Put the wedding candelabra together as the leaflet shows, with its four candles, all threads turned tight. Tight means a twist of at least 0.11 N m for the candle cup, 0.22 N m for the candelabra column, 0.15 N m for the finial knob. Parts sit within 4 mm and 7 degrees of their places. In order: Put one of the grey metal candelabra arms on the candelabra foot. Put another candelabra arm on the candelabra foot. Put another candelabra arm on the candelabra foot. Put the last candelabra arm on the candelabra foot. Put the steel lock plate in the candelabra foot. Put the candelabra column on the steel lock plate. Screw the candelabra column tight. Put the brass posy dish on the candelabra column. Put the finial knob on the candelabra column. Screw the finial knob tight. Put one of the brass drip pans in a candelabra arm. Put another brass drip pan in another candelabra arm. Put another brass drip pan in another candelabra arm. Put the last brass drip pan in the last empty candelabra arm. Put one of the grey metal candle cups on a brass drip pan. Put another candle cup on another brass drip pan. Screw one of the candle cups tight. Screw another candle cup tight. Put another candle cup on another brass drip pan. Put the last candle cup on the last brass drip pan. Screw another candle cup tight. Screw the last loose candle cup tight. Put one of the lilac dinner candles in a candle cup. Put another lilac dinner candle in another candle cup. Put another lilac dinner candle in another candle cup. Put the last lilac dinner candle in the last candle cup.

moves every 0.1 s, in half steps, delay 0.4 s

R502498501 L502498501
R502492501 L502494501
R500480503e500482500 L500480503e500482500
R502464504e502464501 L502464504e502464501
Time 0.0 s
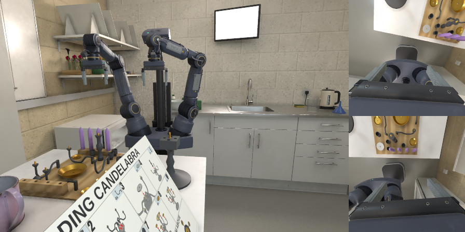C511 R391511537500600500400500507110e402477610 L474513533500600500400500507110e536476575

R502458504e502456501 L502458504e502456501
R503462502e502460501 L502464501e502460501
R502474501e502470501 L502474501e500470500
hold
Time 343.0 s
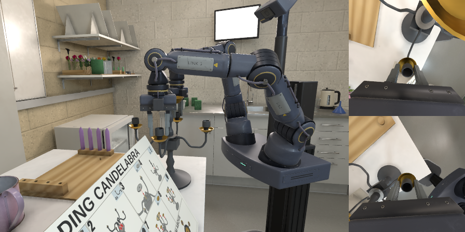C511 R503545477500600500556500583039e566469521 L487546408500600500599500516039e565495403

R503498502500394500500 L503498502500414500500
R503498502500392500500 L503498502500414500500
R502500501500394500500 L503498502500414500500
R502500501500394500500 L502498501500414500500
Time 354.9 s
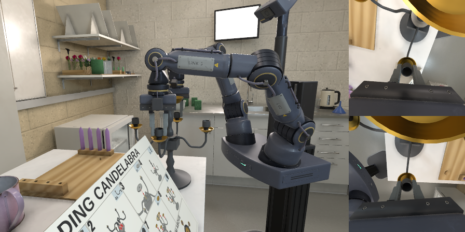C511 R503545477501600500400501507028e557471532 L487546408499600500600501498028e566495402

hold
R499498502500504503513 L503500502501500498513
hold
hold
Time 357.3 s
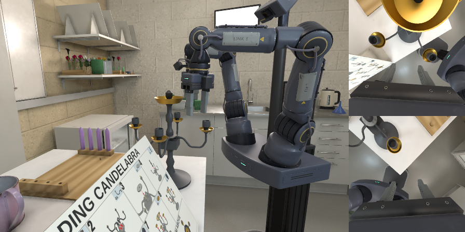C511 R522527505493600495441500581060e580469565 L521530416496600503568501573060e601474405

R511494512 L588480517500434503500
R505498503 L581480517500440503500
L557486513499458502500
L536492508500474500500e533504526
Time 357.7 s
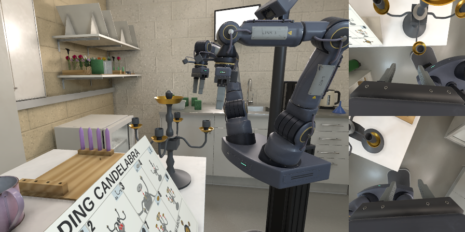C511 R531523519488599496470500595060e589475580 L541525421492600502522500598060e623470413

L516496501500486500500
hold
hold
hold
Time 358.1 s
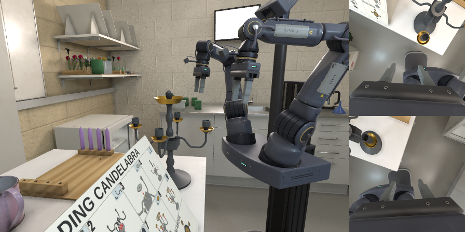C511 R532522521487599496474500597060e590476581 L557522425489599497479500598060e641470422

hold
hold
R501498498 L501500498
hold
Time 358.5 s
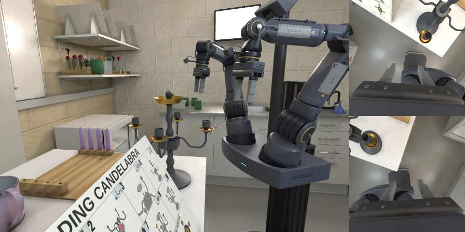C511 R532522521487599496474500597060e590476581 L559521425489599497472500596060e643471424

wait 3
B499495504
B498485512
B497475520
R499502509500500500500 B496466528
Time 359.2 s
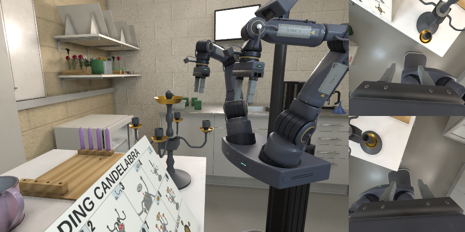C511 R532522521487599496474500597060e590476581 L559521424489599497473500596060e643471424

R501500506 B495457535
B494449541
R500500503 B494443546
B494439550
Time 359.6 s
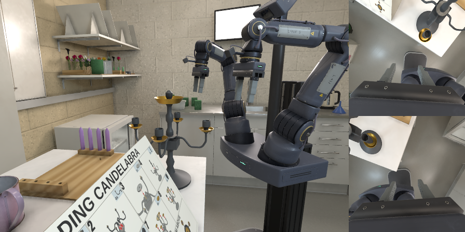C511 R530522523488599496471500596060e586476586 L561522428489599496469500595060e645471431

B493434554
B493432555
B493433554
B494434553
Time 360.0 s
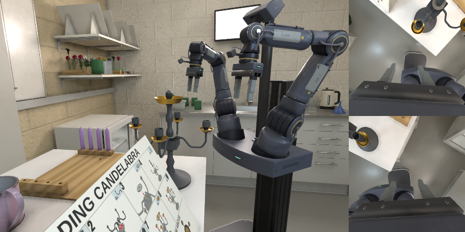C511 R524522534488599495459500591060e571476603 L565521443489599495458500591060e648471456

B494439549
L500500497 B494445545
B495452540
B495459533
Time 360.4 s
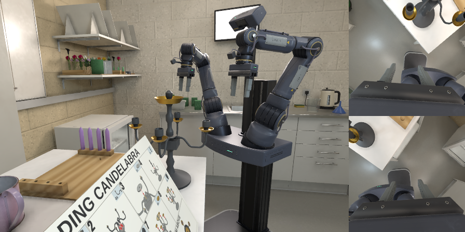C511 R512522547489599493445500583060e548476622 L568521464490599493444500583060e648471490

B496467527
B497478518
B498488510
B501494503
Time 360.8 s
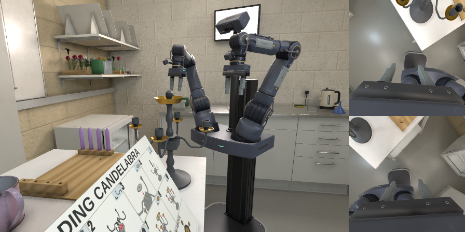C511 R501522556490599491434500575060e526476635 L567521482492599492433501574060e643471518

B506494500
B511487499
B517479500
B522472500
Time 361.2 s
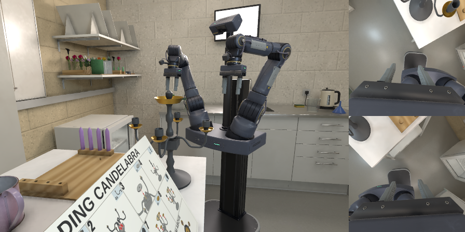C511 R496522559491599491430500571060e516476640 L566521489492599491429500570060e640471530

B528465500
B532459499
B535456499
B538452500
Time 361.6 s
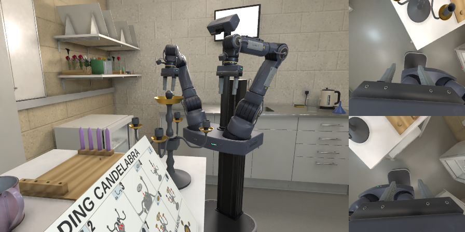C511 R490522559490599491430500571060e509476641 L560521489492599492429500570060e633471531

B541448500
B543447500
B543447500
B544445500
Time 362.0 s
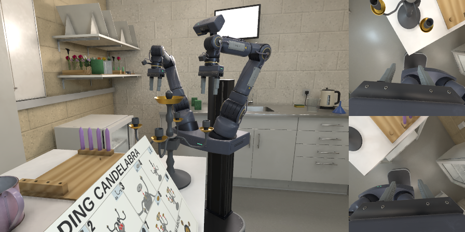C511 R467522562491599491430500571060e487476643 L538521492492599492429500570060e612471533

B542447499
B540450499
B538453500
B534458500
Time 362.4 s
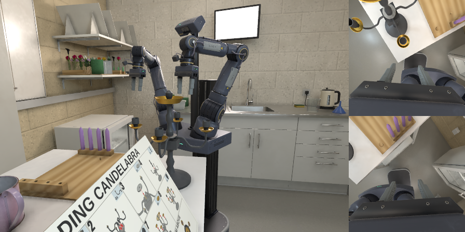C511 R438522565491599491430500571060e458476646 L509521495492599492429500570060e582471536

B530462500
B524469500
B520475500
B514482500
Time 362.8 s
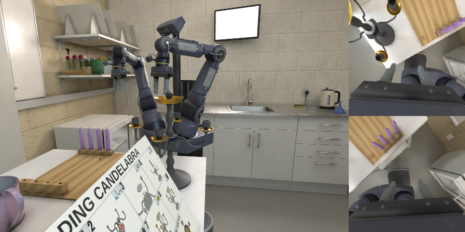C511 R410522568491599491430500571060e430476649 L480521498492599492429500570060e554471539

B509489500
hold
hold
hold
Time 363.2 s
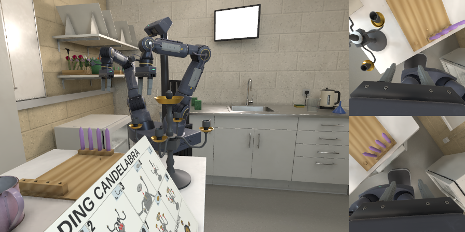C511 R392522570491599491430500571060e412476651 L462521500492599491429501570060e536471541

hold
hold
L491506503500502500500
L478514504501504498479
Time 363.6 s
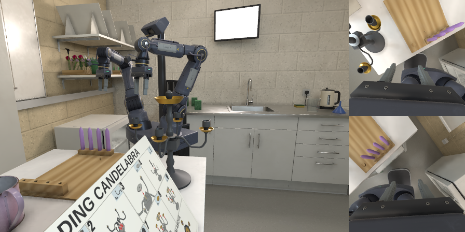C511 R389522570491599491430500571060e409476651 L459521500492599492429500570060e533471541

L455528508501510498500
L436538511502514497500
L422548514502516497500
L415552514504518498500
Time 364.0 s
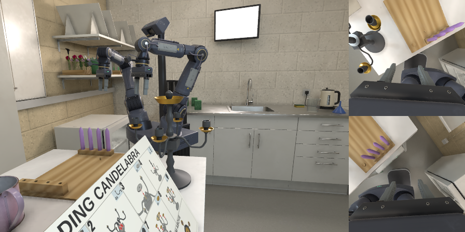C511 R389522570491599491430500571060e409476651 L458522500492599492429500571060e532471540

L412554514504518498500
L411554516502518497500
L411554516502520497500
L414554515502520497500
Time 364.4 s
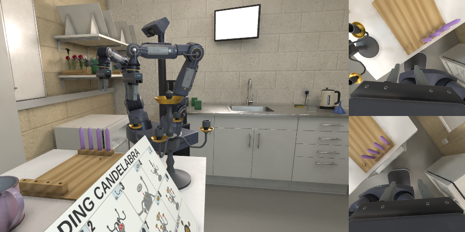C511 R389522570491599491430500571060e409476651 L446530502494600494436501577039e524469527

L411556516502518497500
L411554516501518498500
L418550513501518498500
L429544511501516498500
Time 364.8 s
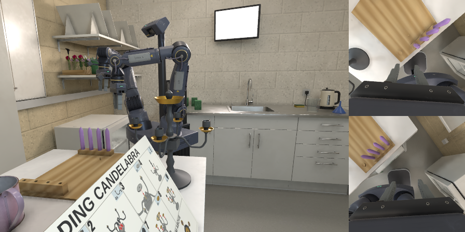C511 R389522570491599491430500571060e409476651 L426542505497600497447501585039e506473507

L453530508501510498500
L472516505500506500500
L489506502
hold
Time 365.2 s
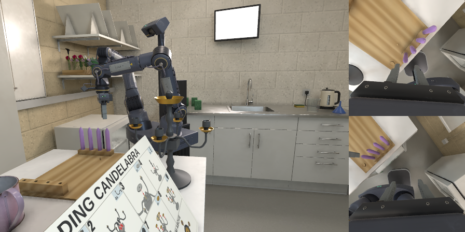C511 R388522570491599491430500571060e409476651 L407554508499600499460500592039e483480497

hold
hold
hold
hold
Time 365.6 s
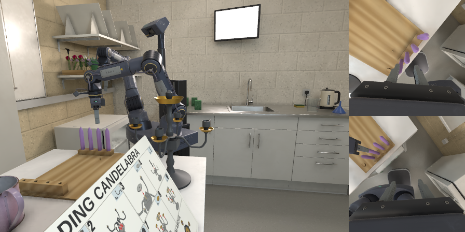C511 R388522570491599491430500571060e409476651 L399559509500600500465500594039e475484496

hold
L504498501
hold
hold
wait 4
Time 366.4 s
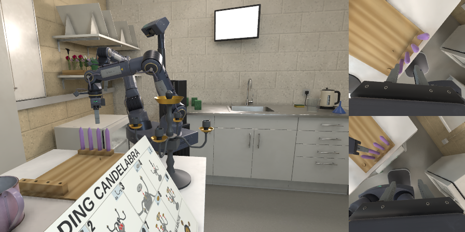C511 R388522570491599491430500571060e409476651 L399558509500600500465500594039e475484496

L502506501
L500518503
L499532502
L500546500
L502556501e484520484
L502558501
L502556501
L504550501
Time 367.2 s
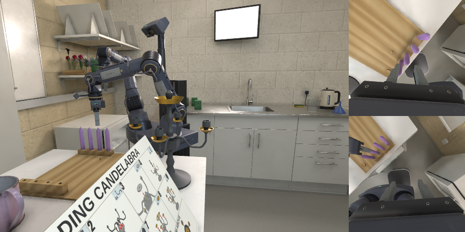C511 R388522570491599491430500571060e409476651 L399562509500600500465500594039e474485495

L504536501
L503524500
L502510501
hold
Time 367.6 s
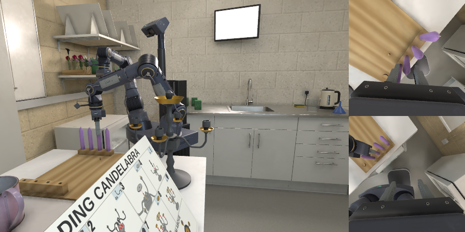C511 R388522570491599491430500571060e409476651 L399575509500600500465500594039e470489492

L502498501
L502498501500500500461
hold
hold
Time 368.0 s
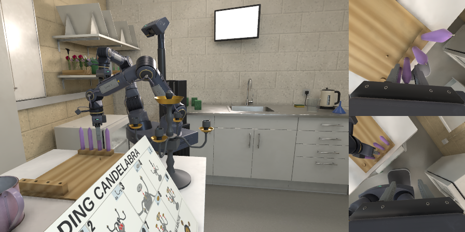C511 R388522570491599491430500571060e409476651 L399581509500600500465500594039e468491492

hold
hold
hold
hold
hold
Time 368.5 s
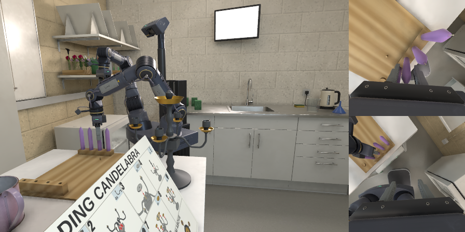C511 R388522570491599491430500571060e409476651 L399581509500600500465500594031e468491492

L503486500
L503472500
L502458501
L502448501
L502432501500492500500
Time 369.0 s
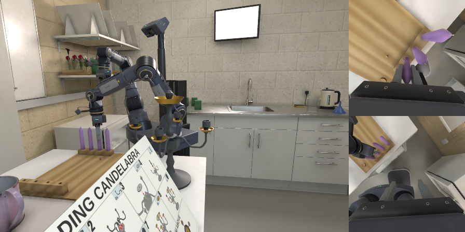C511 R388522570491599491430500571060e409476651 L399581509500600500465500594020e468491492

L502420501500484500500
L502406501500476500500e520478517
L504400498500472500500
L514400488500470500500
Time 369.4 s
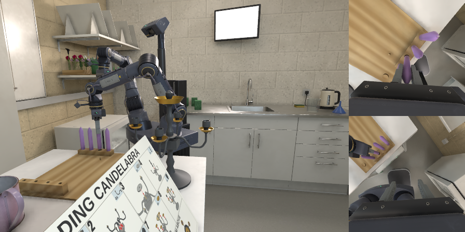C511 R388522570491599491430500571060e409476651 L399571509500600500464500593020e471488493

L526404477500470500500
L542414461500470500500
L554426447501470498500
L562438439501470498500
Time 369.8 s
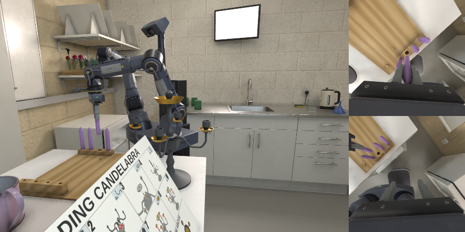C511 R388522570491599491430500571060e409476651 L399551509500600500447500585020e476483497

L566448434500470500500
L567454432500470500500
L569458433500470500500
L571458430498470499500
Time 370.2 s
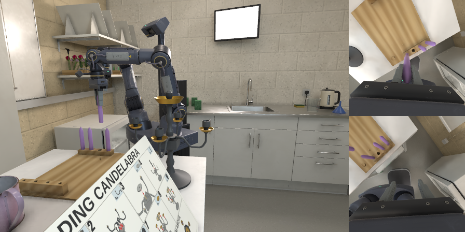C511 R388522570491599491430500571060e409476651 L408533500500600500430500571020e485478501

L570458432498472499500
L570458432500470500500
L571460430500470500500
L571464430498470499500e523502499
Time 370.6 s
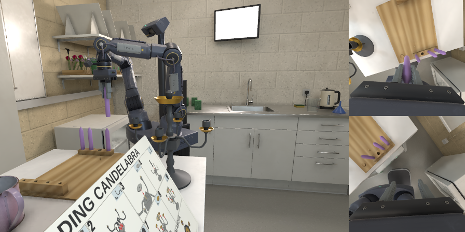C511 R389522570491599491430500571060e409476651 L423523485500600501415499553020e497474503

L571472430498470499500
L573482427498470499500
L572494428500470500500
L569506433500472500500
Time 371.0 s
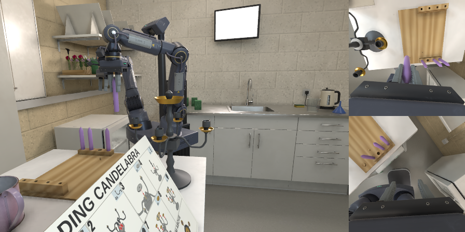C511 R389522570491599491430500571060e409476651 L438515469499600501406499533020e505473506

L559514444498476499500
L543514459498482499500
L526510477500490500500
L513506492
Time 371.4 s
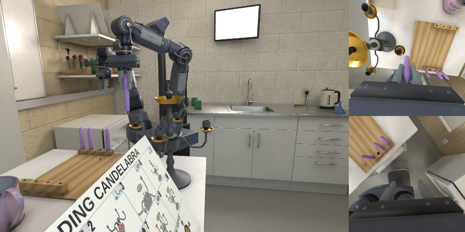C511 R389522570491599491430500571060e409476651 L453512453500600501401499511020e508474505

hold
L500498503498500499500
hold
hold
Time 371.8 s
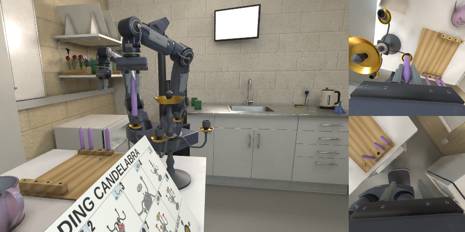C511 R389522570491599491430500571060e409476651 L461515445500600501400500499020e510475504

hold
hold
hold
L501498506
